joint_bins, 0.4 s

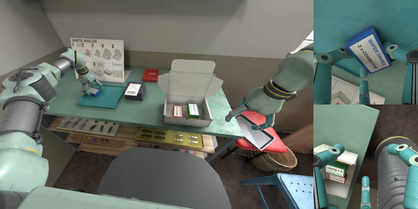R joints 112 65 -95 128 -118 113 41, 397 -299 149, 14 0 -99, -96 26 -14, 89, tips 0 -52 147, 45 26 146, -45 26 147. L joints 90 44 -95 39 -118 96 129, 632 512 29, 12 6 -99, -94 32 -9, 51, tips 0 43 147, 21 -18 144, -23 -18 144. Torso joints 254. Base. Head 7 46. Camera 106 10 490, 69 8 -72, 12 -99 0

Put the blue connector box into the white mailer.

128 128 128 128 128 128 128 160 128 128 128 128 128 128 128 128 128 152 127 118 129 123 153 116 64 128 128 128 123 125 127 134 125 127 128 128 128 128 128 128
